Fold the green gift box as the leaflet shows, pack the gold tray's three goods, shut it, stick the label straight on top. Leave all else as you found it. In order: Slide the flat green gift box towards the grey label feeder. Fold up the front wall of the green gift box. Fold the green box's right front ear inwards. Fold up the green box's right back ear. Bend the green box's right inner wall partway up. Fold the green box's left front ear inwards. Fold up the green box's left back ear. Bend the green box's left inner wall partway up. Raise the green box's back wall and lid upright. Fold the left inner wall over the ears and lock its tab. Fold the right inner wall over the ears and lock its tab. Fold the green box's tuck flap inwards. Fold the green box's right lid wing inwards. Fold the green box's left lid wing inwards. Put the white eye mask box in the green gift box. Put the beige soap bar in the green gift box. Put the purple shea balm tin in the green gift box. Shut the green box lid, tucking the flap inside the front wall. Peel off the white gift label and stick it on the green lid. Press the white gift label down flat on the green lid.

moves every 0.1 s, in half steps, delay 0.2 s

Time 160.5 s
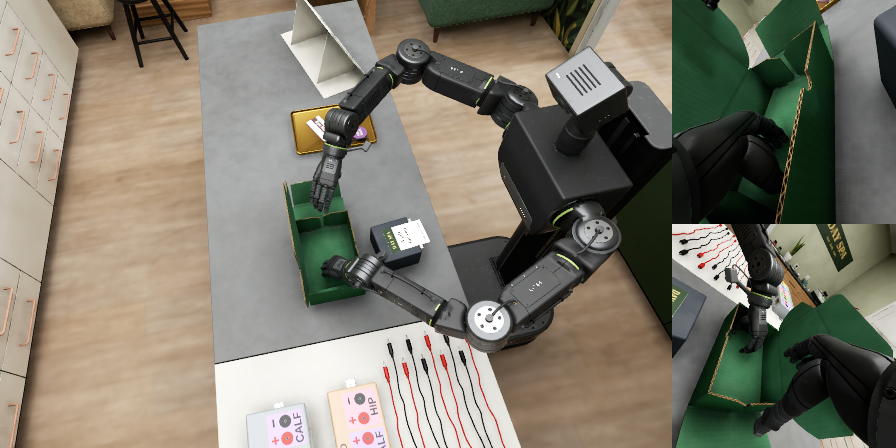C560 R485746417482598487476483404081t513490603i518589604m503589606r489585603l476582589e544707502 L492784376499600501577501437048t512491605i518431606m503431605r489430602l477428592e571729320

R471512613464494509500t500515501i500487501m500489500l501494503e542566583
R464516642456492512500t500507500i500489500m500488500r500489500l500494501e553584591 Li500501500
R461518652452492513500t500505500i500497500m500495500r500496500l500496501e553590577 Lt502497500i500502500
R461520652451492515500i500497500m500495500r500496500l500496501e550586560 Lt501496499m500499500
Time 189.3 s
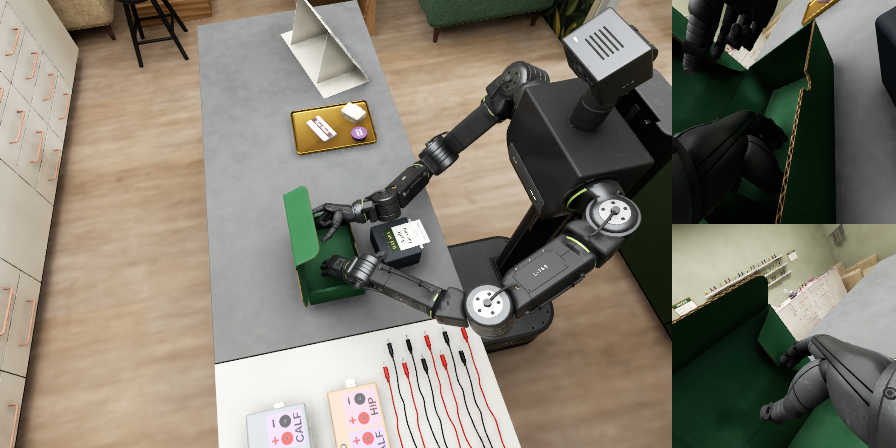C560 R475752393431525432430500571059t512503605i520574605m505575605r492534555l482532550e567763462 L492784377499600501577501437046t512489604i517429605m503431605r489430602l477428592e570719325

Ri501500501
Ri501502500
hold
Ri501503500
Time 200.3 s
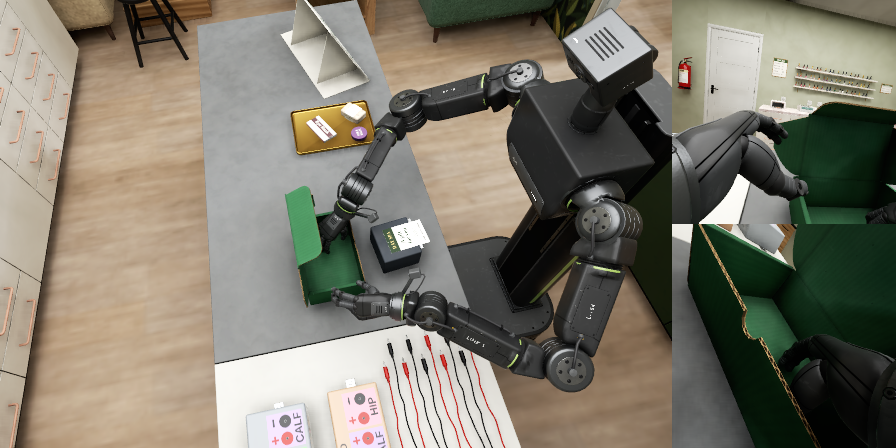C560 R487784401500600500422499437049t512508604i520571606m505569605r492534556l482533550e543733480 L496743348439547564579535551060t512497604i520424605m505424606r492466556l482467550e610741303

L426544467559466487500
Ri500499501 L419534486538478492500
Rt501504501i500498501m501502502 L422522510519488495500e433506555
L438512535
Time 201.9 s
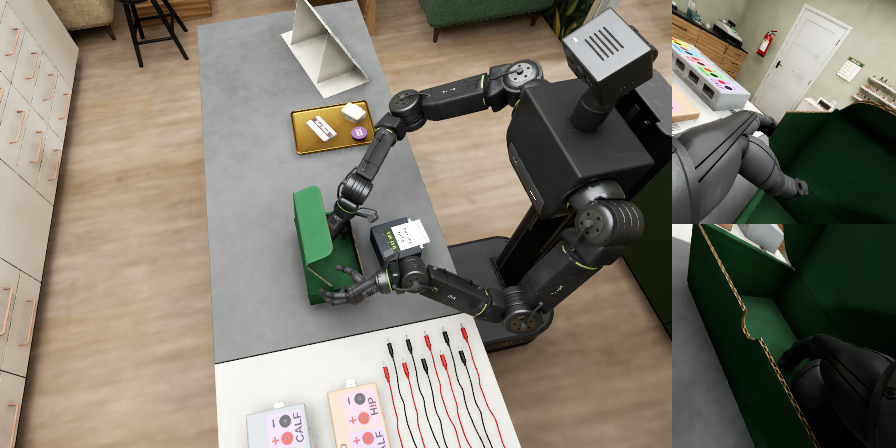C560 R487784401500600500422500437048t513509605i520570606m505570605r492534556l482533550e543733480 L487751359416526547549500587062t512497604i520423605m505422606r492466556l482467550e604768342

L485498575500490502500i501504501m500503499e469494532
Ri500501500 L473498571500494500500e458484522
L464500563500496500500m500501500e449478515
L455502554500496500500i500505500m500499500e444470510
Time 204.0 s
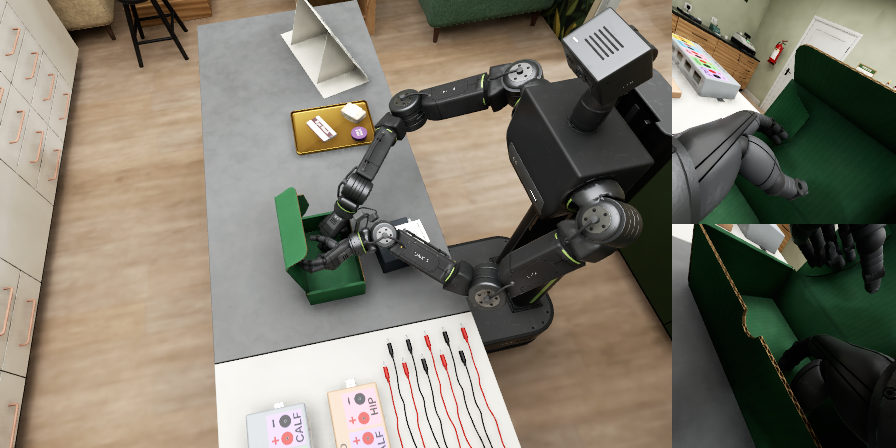C560 R487785401500600499423499437048t513509604i520570605m506570605r492534556l482533550e543733480 L472751379410525536538500593059t512497604i520425605m505425605r492466556l482467550e585760355

L597492515496502497500e555532468
L601480503487510494500e552518439
L600462483474522486500i501501500e544500408
L595446458461534480500i500503500e534474372
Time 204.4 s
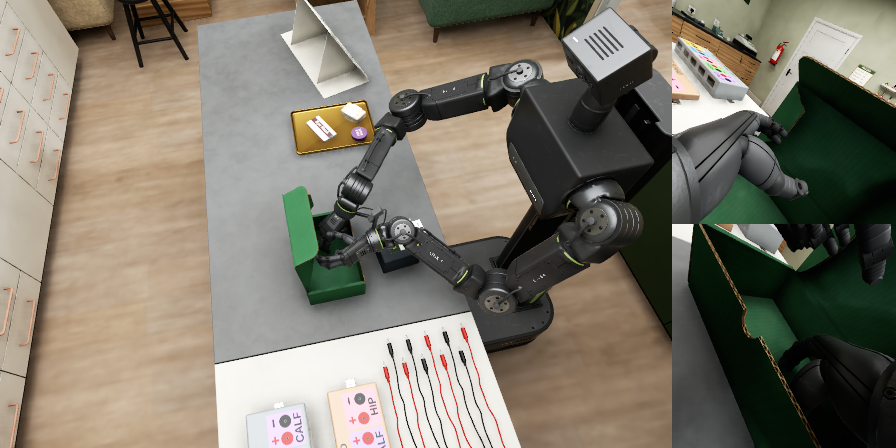C560 R487784401500600499423499437048t513509604i520570605m506570605r492534556l482533550e543733480 L484750382411526536538501593061t512497604i520421605m505425605r492466556l482467550e592764353

Rt500504501 L591438435449544474500e530446341
L588438414442550471500e533418321
R504496503t500499500i500505500m500507501 L586446400438554468500e546392315
R508450503t500496500i500506500m500509501 L587458390438554468500e566370320
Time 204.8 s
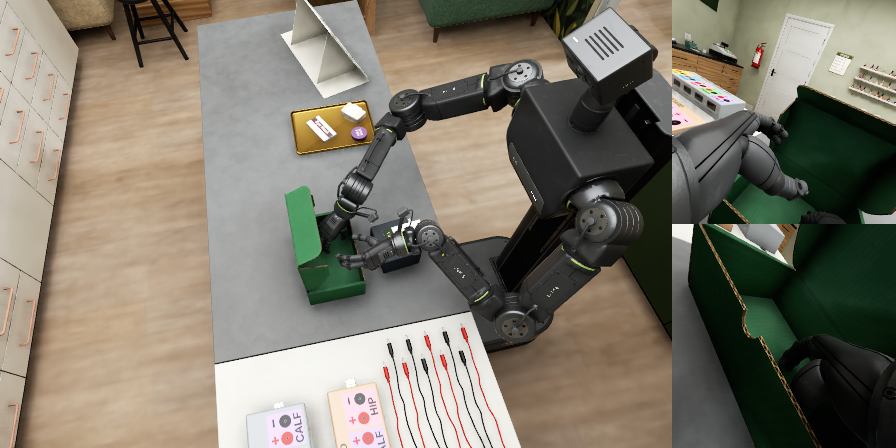C560 R487784401500600499423499437048t513509605i520570605m505570605r492534556l482533550e543733480 L499743375421543544554514583060t512497604i520424605m505425605r492466556l482467550e598763336

R512402504t500495500m500510501 L588468384438554468500
R516358504t500495500m500504500e480436525 L593478381438554468500
R532354519m500499499 L595486379438554468500
R553372540m500497499 L597498383438554468500
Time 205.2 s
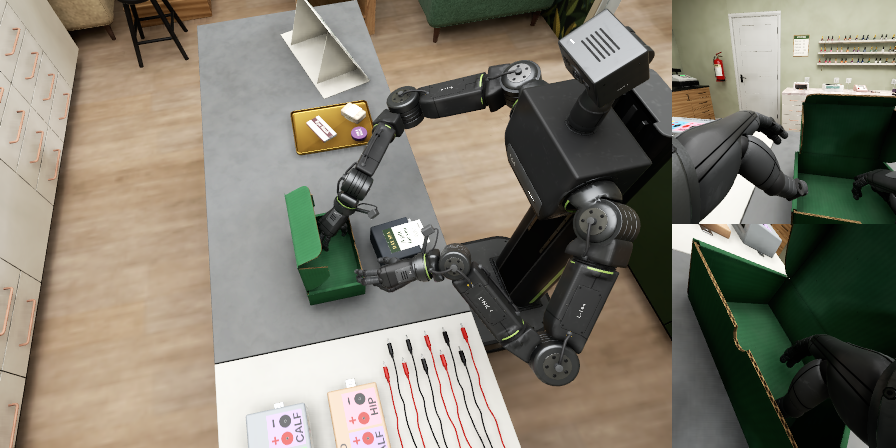C560 R488777401500600500422500437059t513506605i520575605m505579606r492534556l482533550e542730482 L513738358444570544578527557060t512497604i520424605m505425605r492466556l482467550e607745308

R561400568t500492499i500506500m500504499 L596508389440552469500
R550426597502500498500i500507501 L596518401440552469500
R522446619m500505500 L598524416440552469500
R489460638504502499500t500497500i500502500 L601530432438552468500
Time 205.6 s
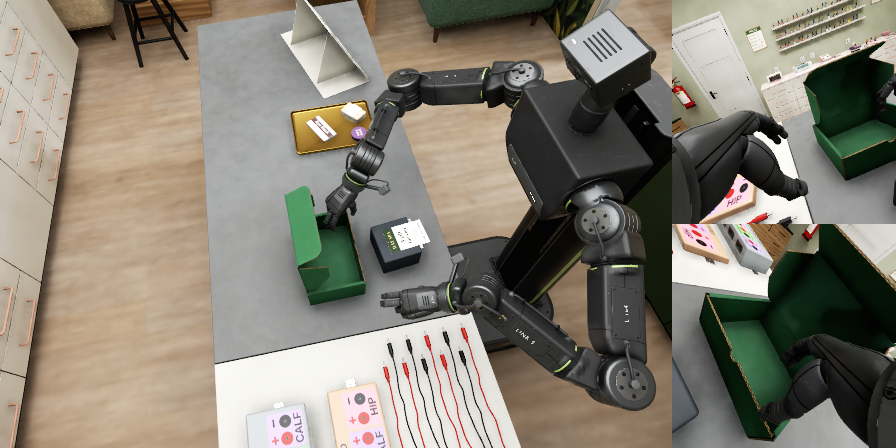C560 R495757407499600500422499437066t513500605i520579605m505579605r492534556l482533550e541722490 L528739339468590530594526523060t512497604i520424605m505425605r492466556l482467550e625721291

R461470648506504499500e541468589 L590530451448546472500
R446474654508504499500e541466579 L561520471465532480500
R440474655508504501500e538466568 L533512485
R442472655510504501500
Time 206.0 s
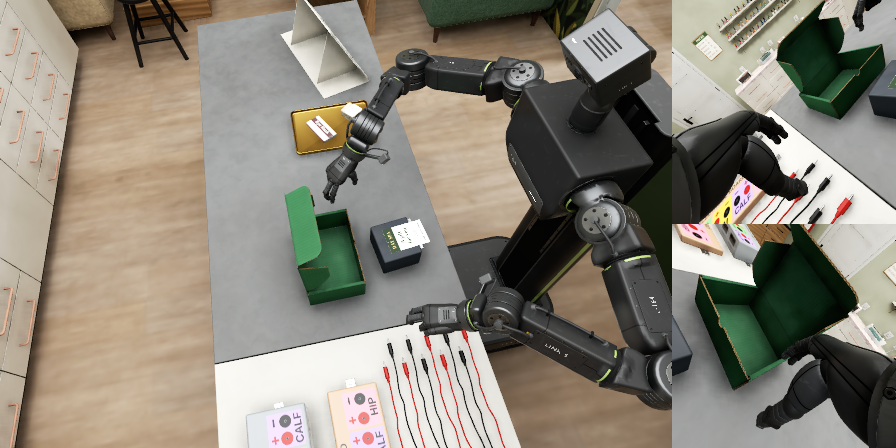C560 R493751428500600502422501438074t513496604i520583605m505582605r492534556l482533550e547717506 L544744328488599506599513491060t512497604i520424605m505425605r492466556l482467550e638705288

R444472655512506502500
R448470656514506500500 L504498501
R450468656514508502500
R454468657516508502500
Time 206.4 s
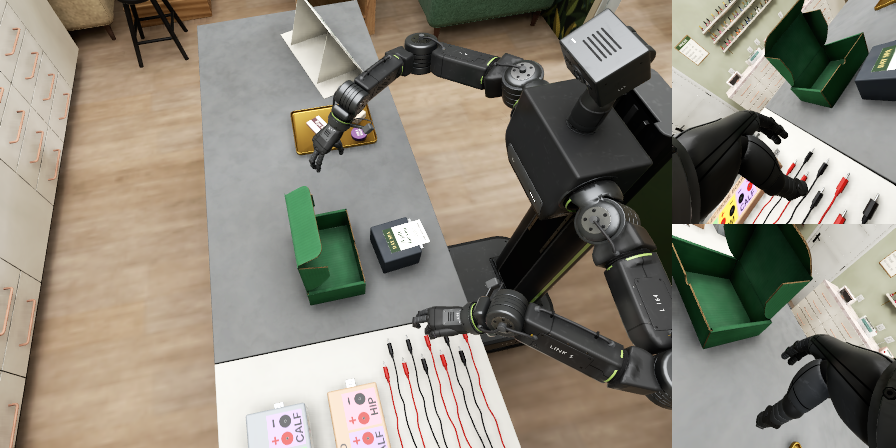C560 R484747453499600507420504440074t513496604i520583605m505583605r492534556l482533550e553712516 L546745326491600501598509485060t512497604i520424605m505425605r492466556l482467550e640702288

R458468657518510503500
R462466656522510501500
R466466657524512502500e510474514
R470462655526514502500e508470511
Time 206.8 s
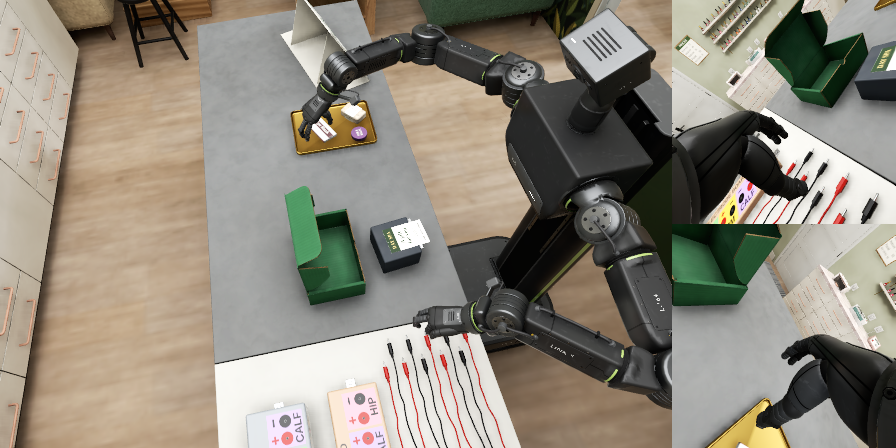C560 R476742478499599515417508444074t513496604i520583605m505583605r492534556l482533550e558709522 L546745327491600501598509485060t512497604i520424605m505425605r492466556l482467550e640702288

R474462658528514504500 L502500500
R478460657532516505500
R482458657536518503500
R487456656538520504500
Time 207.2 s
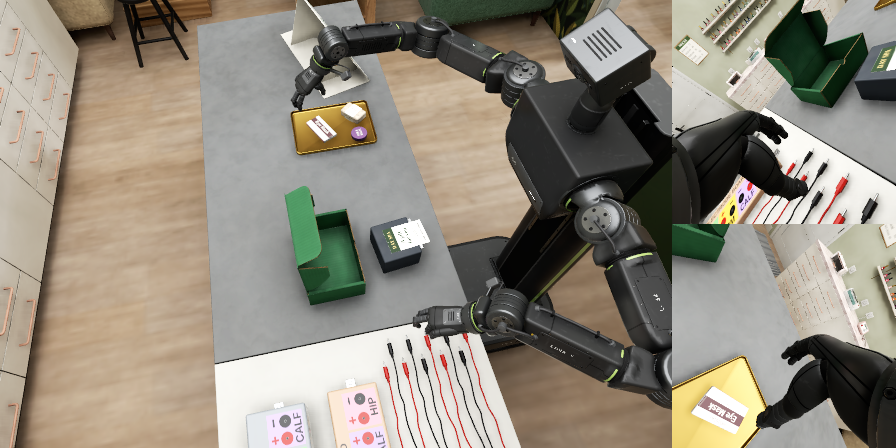C560 R471736503500596528414514451074t513496604i520583605m505583605r492534556l482533550e560705524 L546745327491600501598509485060t512497604i520424605m505425605r492466556l482467550e640702288

R493454655542520504500
R497452653544522505500
R503450652548522505500
R507448653550526504500
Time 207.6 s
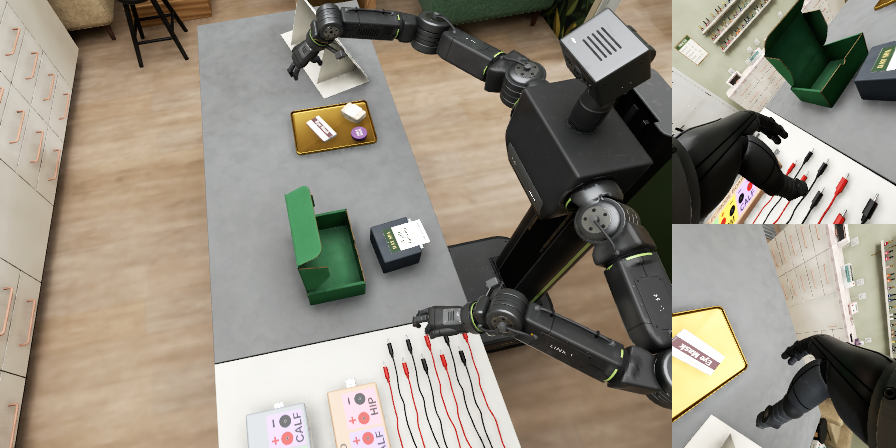C560 R469729528502588547409521464074t513496604i520583605m505583605r492534556l482533550e560702525 L546745327491600501598509485060t512497604i520424605m505425605r492466556l482467550e640702288

R513446652554528504500
R518444648558530505500
R522440647564530506500
R527436644568532506500e497486493
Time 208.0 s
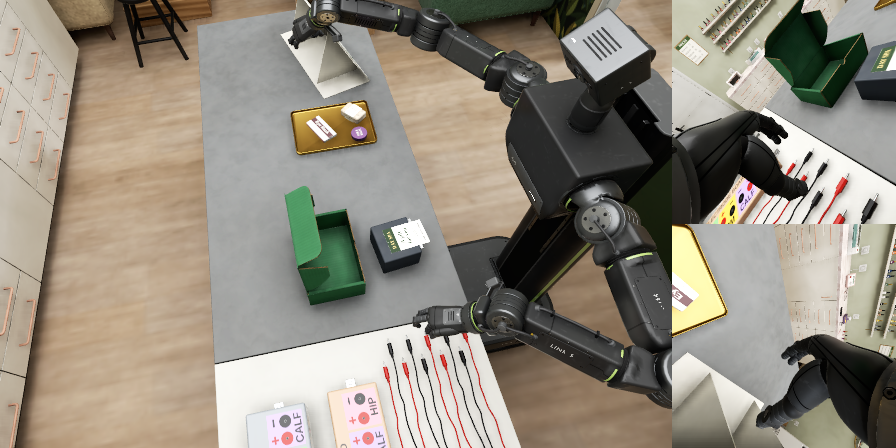C560 R470721553508574567405526483074t513496604i520583605m505583605r492534556l482533550e559699524 L546745327491600501598509485060t512497604i520424605m505425605r492466556l482467550e640702288

R529434644570534507500e490486486
R529430642574534507500e477484476
R522438621566530506500
R515454577546520505500
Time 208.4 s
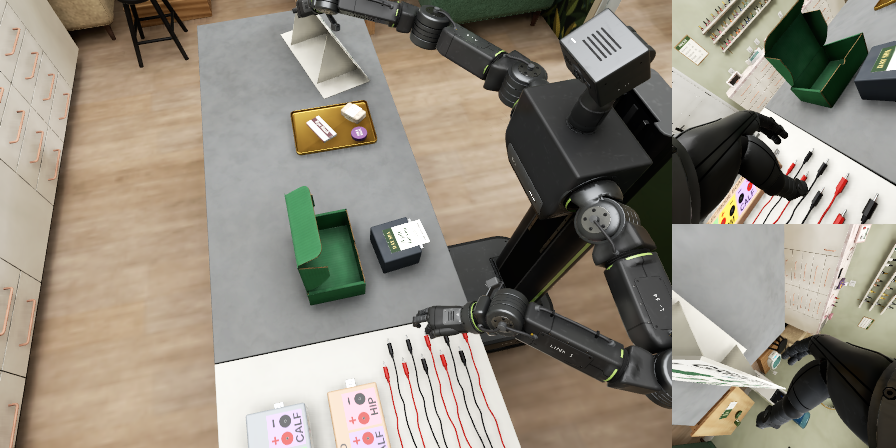C560 R474711577521547586404525509074t513496604i520583605m505583605r492534556l482533550e559697524 L546745327491600501598509485060t512497604i520424605m505425605r492466556l482467550e640702288

hold
hold
hold
hold
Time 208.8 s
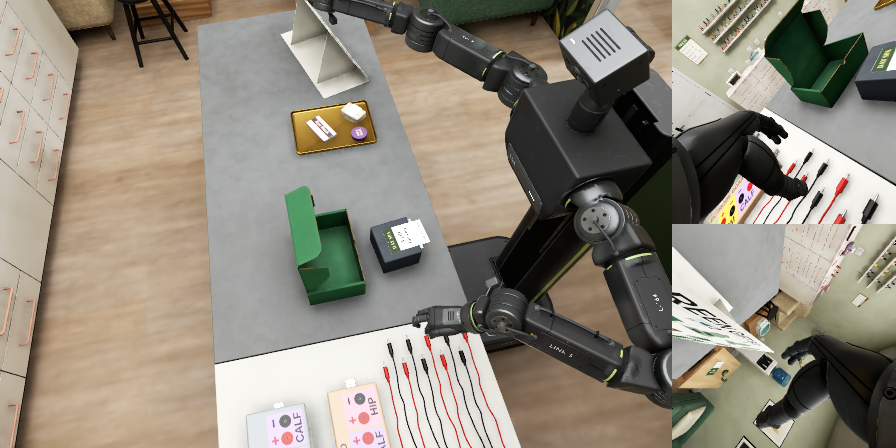C560 R476704590530527592405519525074t513496604i520583605m505583605r492534556l482533550e555695519 L546745327491600501598509485060t512497604i520424605m505425605r492466556l482467550e640702288

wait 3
L502500498
hold
L503500496
hold
hold
